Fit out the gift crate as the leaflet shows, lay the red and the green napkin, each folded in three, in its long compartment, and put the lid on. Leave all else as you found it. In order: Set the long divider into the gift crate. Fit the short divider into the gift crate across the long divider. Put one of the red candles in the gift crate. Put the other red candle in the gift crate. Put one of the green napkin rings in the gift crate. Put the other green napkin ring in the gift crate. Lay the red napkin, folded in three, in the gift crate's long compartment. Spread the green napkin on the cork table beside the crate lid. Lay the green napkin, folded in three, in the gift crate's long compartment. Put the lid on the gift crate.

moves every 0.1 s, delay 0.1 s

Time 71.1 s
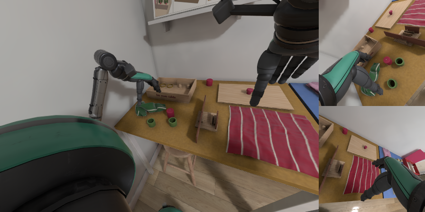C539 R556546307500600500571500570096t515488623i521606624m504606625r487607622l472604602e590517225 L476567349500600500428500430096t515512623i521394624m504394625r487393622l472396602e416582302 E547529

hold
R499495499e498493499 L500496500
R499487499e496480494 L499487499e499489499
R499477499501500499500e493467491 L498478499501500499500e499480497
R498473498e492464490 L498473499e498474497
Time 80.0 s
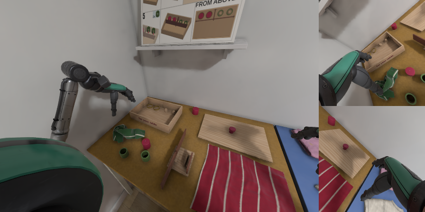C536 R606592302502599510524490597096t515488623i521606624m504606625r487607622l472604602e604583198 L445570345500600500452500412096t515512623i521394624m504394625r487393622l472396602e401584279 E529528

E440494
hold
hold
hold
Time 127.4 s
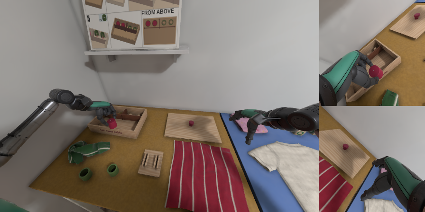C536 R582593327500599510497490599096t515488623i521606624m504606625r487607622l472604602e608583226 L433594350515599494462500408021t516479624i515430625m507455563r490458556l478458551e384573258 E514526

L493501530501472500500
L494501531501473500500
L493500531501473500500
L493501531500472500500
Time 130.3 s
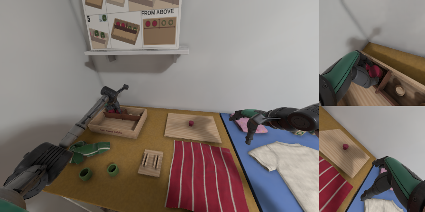C536 R582593327499599511498489599096t515488623i521606624m504606625r487607622l472604602e608583226 L425612393511599512572500431021t516479624i515430625m507455563r490458556l478458551e413578289 E514526

hold
hold
hold
hold
hold
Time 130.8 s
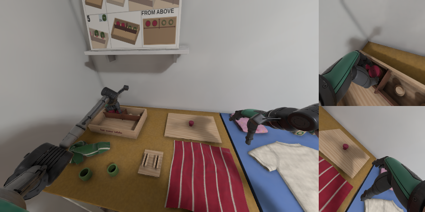C536 R582593327499599510497489599096t515488623i521606624m504606625r487607622l472604602e608583226 L425613393511599512572500431022t516480624i516430625m507455563r490458556l478458551e413578288 E514526

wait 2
L500501500t500494499i501506499
Lt499500500i500501500
Lt500501500i500499500
Lt500501500i500498500
Lt500502500i500498500
Lt500503500i500497500
Lt500504500i500497500
Lt500502500i500496500m500501504r500500503l500502503
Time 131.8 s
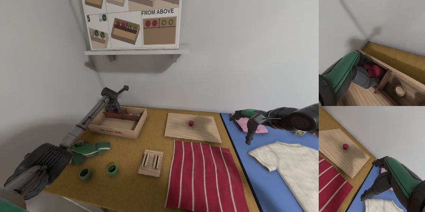C536 R582593327499599510497490599096t515488623i521606624m504606625r487607622l472604602e608583226 L425613393511599512572500431027t516483625i515426625m507455563r490458556l478458551e413578288 E514526

Lm500502507r500501504l500501503
Lt500499500m500502507r500503505l501502506
L500491500m500500506r500501506l501501504
L499477500m500499504l500500503
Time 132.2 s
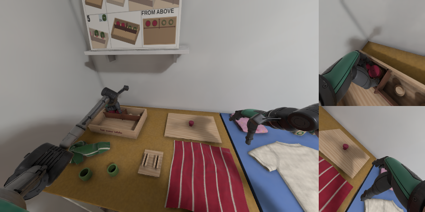C536 R582593327499599510497490599096t515488623i521606624m504606625r487607622l472604602e608583226 L425613393511599512572500431028t515484624i515423625m507457570r490460561l478460555e413578288 E514526

L500469494500504500500m500499503r500499503l500500502
L504470482500512500500r500500502
L506480470500519500500
L507490463500524500500r500500501l500500501e463501469
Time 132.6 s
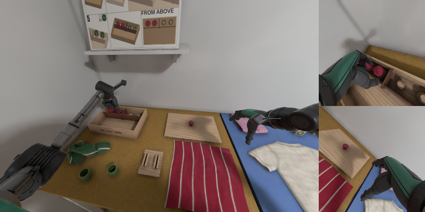C536 R582593327499599510498490599096t515488623i521606624m504606625r487607622l472604602e608583226 L426602388512599511564500423029t516484624i515423625m507456574r490460565l478460558e409577287 E514526

L508497461500527500500
L509499461499528499500
L509499462499528499500l501501501
L509499463500527499500
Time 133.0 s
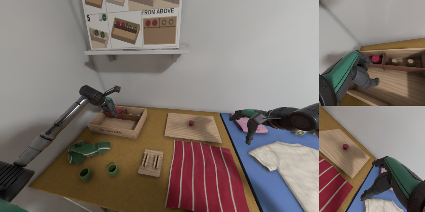C536 R582592327499599510497490599096t515488623i521606624m504606625r487607622l472604602e608583226 L429601372515599505532500405029t516484624i515423625m507456574r490460566l478460559e395576273 E514526

L509500464500527499500
L509500465499528499500
L509499466499528499500m500500501
L509499466499528499500
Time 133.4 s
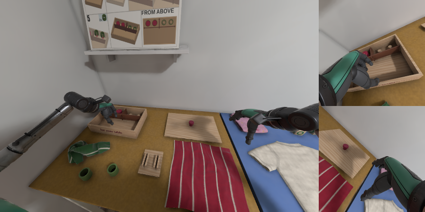C536 R582592327499599511497489599096t515488623i521606624m504606625r487607622l472604602e608583226 L433601357517599498493499400029t516484624i515423625m507456574r490460566l479461560e385572261 E514526

L508500466500528499500
L508500466500528499500
L508501465499527499500
L508500465499527500500e498502486
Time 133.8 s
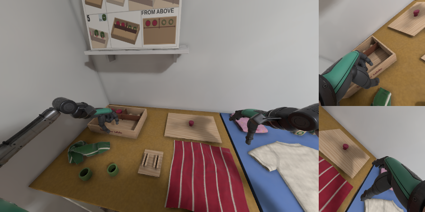C536 R582592327499599510497490599096t515488623i521606624m504606625r487607622l472604602e608583226 L436600344516599493460500408029t516484624i515423625m507456575r490460566l479461560e381571252 E514526

L508500464499528500500e499502488
L508500464499528499500e500503489
L509501463499527499500
L509501462499527499500
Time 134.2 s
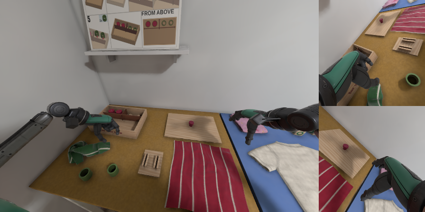C536 R582593327499599510497490599096t515488623i521606624m504606625r487607622l472604602e608583226 L439601327511598486425499434029t516484624i515423625m507456575r490460566l479461560e381573247 E514526

L509501461499528500500
L509502460499528500500
L508507463499527499500
L507515468499527499500
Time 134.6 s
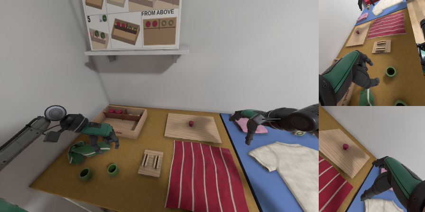C536 R582593327499599510497490599096t515488623i521606624m504606625r487607622l472604602e608583226 L443601311505598483405499468029t516484624i515423625m507456575r490460566l479461560e381574243 E514526

L506520476499524500500
L504521484499520500500
L502516492499513500500
L500508497
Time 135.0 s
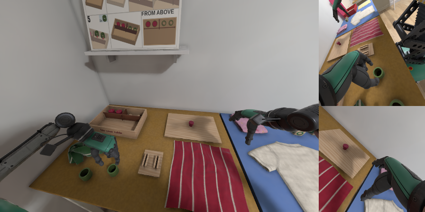C536 R582593327499599510497490599096t515488623i521606624m504606625r487607622l472604602e608583226 L445609302500598481400500499029t516484624i515423625m507456575r490460566l479461560e381575242 E514526

hold
L500499500500500500500
hold
hold
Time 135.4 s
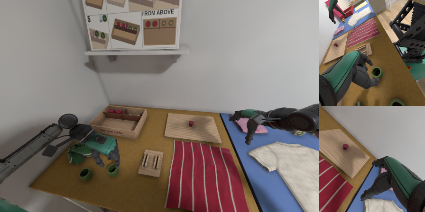C536 R582593327499599511497489599096t515488623i521606624m504606625r487607622l472604602e608583226 L445610302499598481400499502029t516484624i515423625m507456575r490460566l479461560e381574243 E514526

hold
L502508499t500505500i500494500
L503516499
L502519499
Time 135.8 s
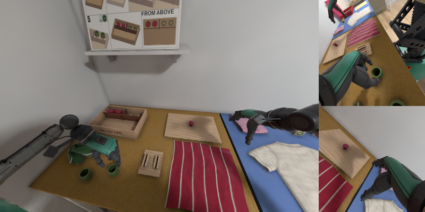C536 R582593327499599510498489599096t515488623i521606624m504606625r487607622l472604602e608583226 L446612301499598481400499502032t515486625i515420625m507456575r490460566l479461560e381575243 E514526

L501515500
L500509500
hold
hold
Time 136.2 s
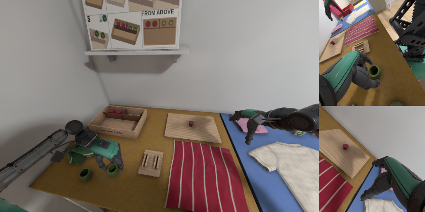C536 R582593327499599510497490599096t515488623i521606624m504606625r487607622l472604602e608583226 L446618301499598481400499502036t515488624i515417625m507456575r490460566l479461560e382576242 E514526

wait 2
Lt500496500i500503500
Lt500494500i500505500
hold
Lt500496500i500505500
Lt500497500i500505500
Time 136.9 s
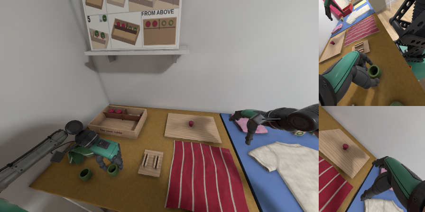C536 R582593327499599510497490599096t515488623i521606624m504606625r487607622l472604602e608583226 L446618301499598481400499502029t515483625i515421625m507456575r490460566l479461560e382576242 E514526

Lt500497500i500505500
Lt500496500i500505500
Lt500496500i500505500
Lt500496500i500505500
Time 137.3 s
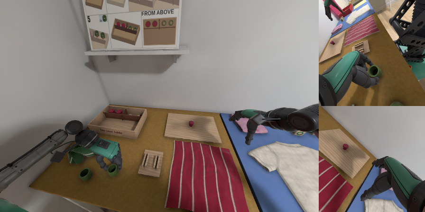C536 R582593327499599510497490599096t515488623i521606624m504606625r487607622l472604602e608583226 L446618301499598481400499502023t516480625i515427625m507456575r490460566l479461560e382576242 E514526

Lt500497499i500504499m500500499
Lt500492498i501507498m500500497r500500498l500500498
Lt500488497i501511497r500500497
L500497500m500500497l501500497
L500485500i501511498m500500497r500500497
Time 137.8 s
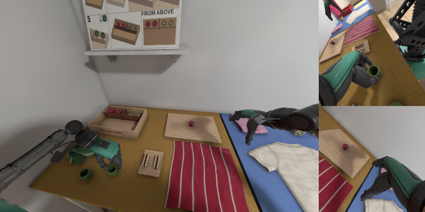C536 R582593327499599510497490599096t515488623i521606624m504606625r487607622l472604602e608583226 L446618301499598481400499502020t515478624i515429625m507456572r490460564l479461558e382576242 E514526

L500470500t501489498m500500497r500500497l501499497
L500457505500497500500m500500497
L500454511500493500500m500500497r500500497l500500498e494487513
L500466525500484500500m500500497l500500498
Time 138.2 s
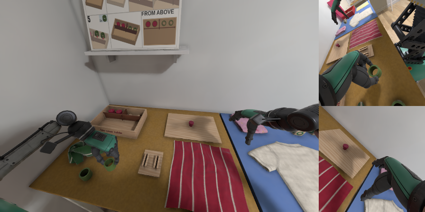C536 R582593327499599511497489599096t515488623i521606624m504606625r487607622l472604602e608583226 L446604303500598481400500499020t515478624i515429625m507456568r490460561l479460555e381574244 E514526

L499482537499475499500m500500497r500499497l500500498
L498493542500471499500
L498498541500470500500m500500497l500499498
L499500539501470500500m500499498r499499498
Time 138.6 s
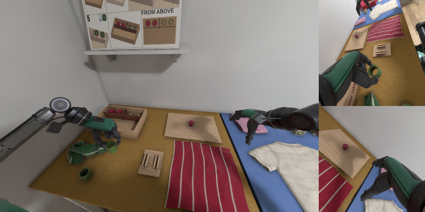C536 R582592327499599510498490599096t515488623i521606624m504606625r487607622l472604602e608583226 L446597317506598482406500465020t515478624i515429625m507456565r490459558l479460553e380570249 E514526

L499501538501470500500
L499501537501470500500
L499500536501469500500r500498499l500499500
L499500535501469500500
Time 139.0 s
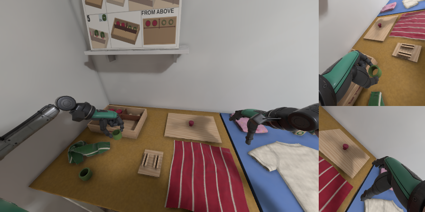C536 R582592327500599511498489599096t515488623i521606624m504606625r487607622l472604602e608583226 L446597333513598486429500430021t515478624i515429625m507455563r490458556l478459551e380567253 E514526

L499500534501469500500
L498501534501470500500e504497515
L498501534501470500500e509505518
L499501534501470500500e514512521
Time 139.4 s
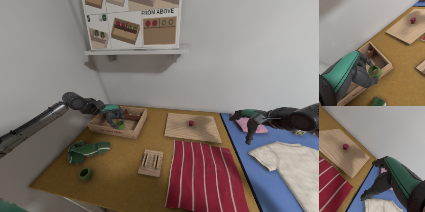C536 R582592327500599511498489599096t515488623i521606624m504606625r487607622l472604602e608583226 L445597348518598493465500406021t515478624i515429625m507455563r490457556l478458551e380564259 E514526

L499501535501469500500e519517524
L500501535500469500500e525520527
L500501536500470500500e529520529
L500501537501470501500
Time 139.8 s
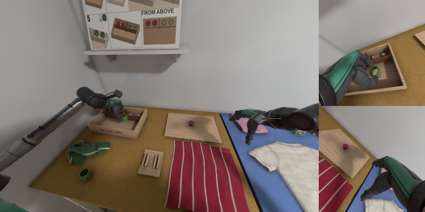C536 R582592327500599511498489599096t515488623i521606624m504606625r487607622l472604602e608583226 L445597362520598501507499400021t515478624i515429625m507455563r490457556l478458551e388570268 E514526

L500502537500470501500
L500501539500469500500
L501503540500470500500
L501510536500475501500
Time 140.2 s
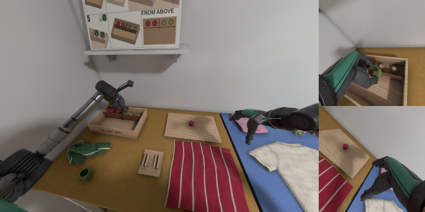C536 R582592327500599510498490599096t515488623i521606624m504606625r487607622l472604602e608583226 L445597379518598509548499412021t515478624i515429625m507455563r490457556l478458551e402576282 E514526

L501518528500481502500
L501524516501489501500
L501524506501496501500
L500517500
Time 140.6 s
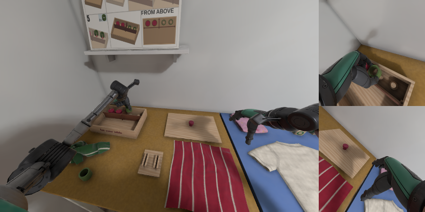C536 R582593327499599510498490599096t515488623i521606624m504606625r487607622l472604602e608583226 L445604389515598513567500426021t515478624i515429625m507455563r490457556l478458551e415577290 E514526

hold
hold
hold
hold
L500504498
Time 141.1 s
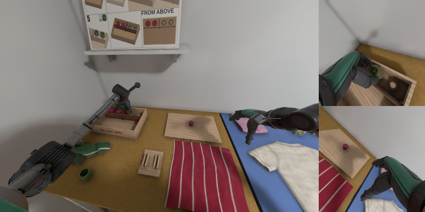C536 R582593327499599510498490599096t515488623i521606624m504606625r487607622l472604602e608583226 L445607389514598513567501426021t515478624i515429625m507455563r490457556l478458551e415578290 E514526

L500508497
L500511498
L500512499
L500512499
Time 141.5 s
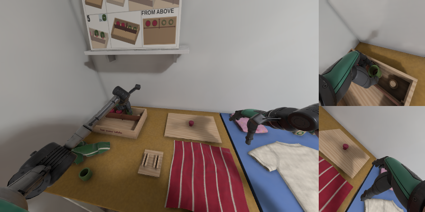C536 R582593327499599510497490599096t515488623i521606624m504606625r487607622l472604602e608583226 L445610388514598513567501426021t515478624i515429625m507455563r490457556l478458551e415579289 E514526

L500511499
L500509500
L500508500
hold
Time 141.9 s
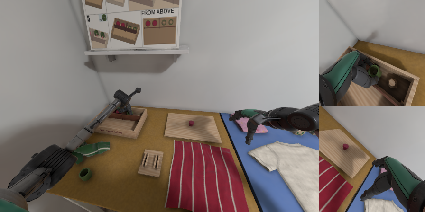C536 R582593327499599510497490599096t515488623i521606624m504606625r487607622l472604602e608583226 L445614388514598513567501426021t516478624i515429625m507455563r490457556l478458551e415580288 E514526

L500502500
hold
Lt499489498
hold
Le504504499
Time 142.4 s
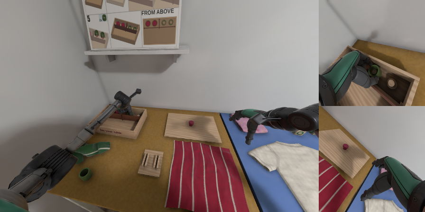C536 R582593327499599511497489599096t515488623i521606624m504606625r487607622l472604602e608583226 L445616388514598513567501426021t516478624i515429625m507455563r490457556l478458551e416581288 E514526

Le510510497
Le515514496
L500501499e513511496
L500501499500500500500e507506498
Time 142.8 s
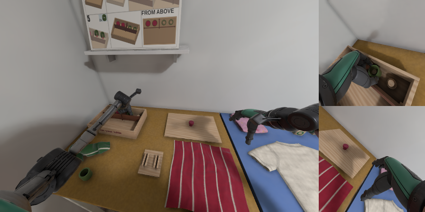C536 R582593327499599510497490599096t515488623i521606624m504606625r487607622l472604602e608583226 L445616388514598513567500426021t516478624i515429625m507455563r490457556l478458551e419584287 E514526

hold
L500500500
hold
hold
Lt500494499i501507499
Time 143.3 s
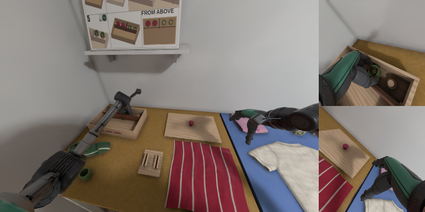C536 R582593327499599510497490599096t515488623i521606624m504606625r487607622l472604602e608583226 L445616388514598513567500426021t515478624i515429625m507455563r490457556l478458551e421586286 E514526

Lt500499500i500501500
Lt500501500i500499500
Lt500501500i500498500
Lt500502500i500498500
Lt499503500i500497500
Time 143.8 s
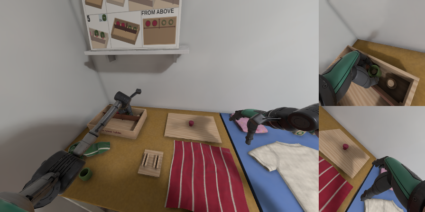C536 R582592327499599511497489599096t515488623i521606624m504606625r487607622l472604602e608583226 L445616388514598513567500426023t516479624i515428625m507455563r490457556l478458551e421586286 E514526

Lt499504500i500495500
Lt499505500
Li500494500
Lt498506500i500493500
Li501493500
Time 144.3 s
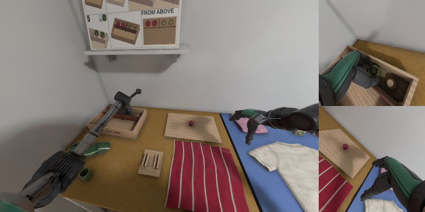C536 R582593327499599510498490599096t515488623i521606624m504606625r487607622l472604602e608583226 L445616388514598513567500426025t517481624i515427625m507455563r490457556l478458551e421586286 E514526

Lt497506499i501493500
Li501492500
Lt496507499
Li500491500
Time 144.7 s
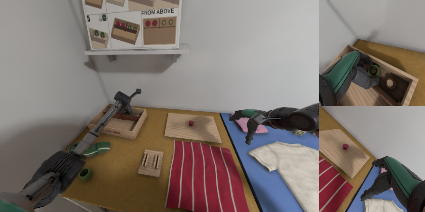C536 R582593327499599510497490599096t515488623i521606624m504606625r487607622l472604602e608583226 L445616388514598513568500426025t517481624i515426625m507455563r490457556l478458551e421586286 E514526

Lt495508500
L500494500
L500481500i500492501
L499468498500502500500i501493501
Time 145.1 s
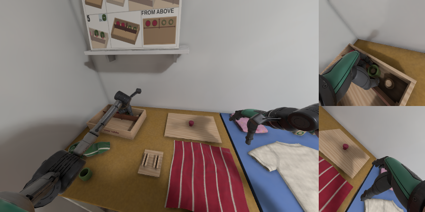C536 R582593327499599510497490599096t515488623i521606624m504606625r487607622l472604602e608583226 L445614388514598513568500426032t515485624i515421625m507455563r490457556l478458551e421585286 E514526

L496463491500506500500t500500501i500501501m500501502r500501502l500501501
L492468480500511500500t502496501i500505500m500501506r500502504l501502503
L488482466500518500500i500506500m500502507r500504505l501502506
L485495456500524499500t502496500m500501507r500502506l500500504
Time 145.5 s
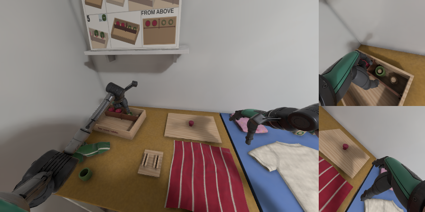C536 R582593327499599510497490599096t515488623i521606624m504606625r487607622l472604602e608583226 L443601383515598512559500419033t514486624i515420626m507456567r490458558l478460553e416583286 E514526

L485499453500527499500t501498500m500500505r500500504l500500502e452500456
L486499453500528500500m500499504r500499503l500500502
L487499454499528500500r500500502
L487500456499527500500r500500502
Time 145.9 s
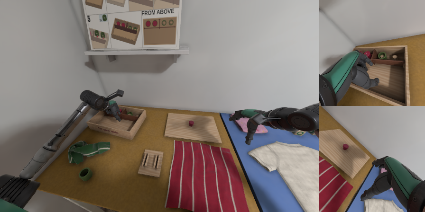C536 R582593327499599511497489599096t515488623i521606624m504606625r487607622l472604602e608583226 L437601363519598506525501403029t515484624i515423626m507457573r490459564l478460557e398584269 E514526

L487500457499527499500r500500502l500500502
L487500456499528499500
L487500456500528499500l501500501
L487500457500527500500
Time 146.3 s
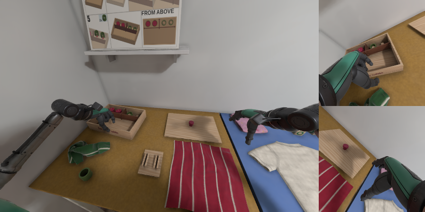C536 R582593327499599510497490599096t515488623i521606624m504606625r487607622l472604602e608583226 L432601345520598497487500401029t515484624i515423626m507456574r490460566l478460559e388581251 E514526

L486501457499527500500
L486501456499527499500
L486501455499527499500
L485501454499527500500
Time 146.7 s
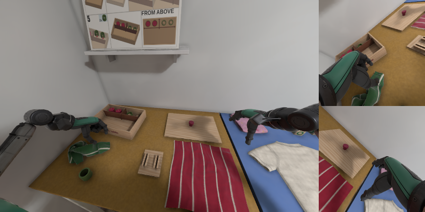C536 R582593327499599510497490599096t515488623i521606624m504606625r487607622l472604602e608583226 L426601326518598491451500413029t515484624i515423626m507456574r490459566l479460559e387583237 E514526

L485500452499527500500
L485503453499527500500
L487511458499527499500
L489519466498526499500
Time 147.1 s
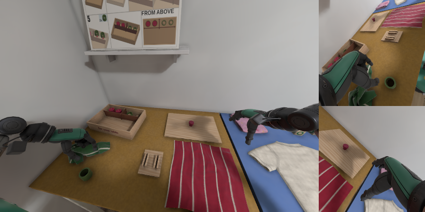C536 R582593327499599510497489599096t515488623i521606624m504606625r487607622l472604602e608583226 L420601307512598485422500438029t515484624i515423626m507456574r490459566l479460559e389585226 E514526

L492523477498521500500
L495521487499515500500
L498512494
hold
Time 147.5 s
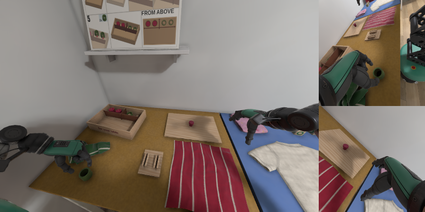C536 R582593327499599510497490599096t515488623i521606624m504606625r487607622l472604602e608583226 L417610298508598481408500461029t515484624i515423626m507456574r490459566l479460559e390585222 E514526

hold
hold
hold
L502509500t500504500i500496500
L503517499t500505500i500494500
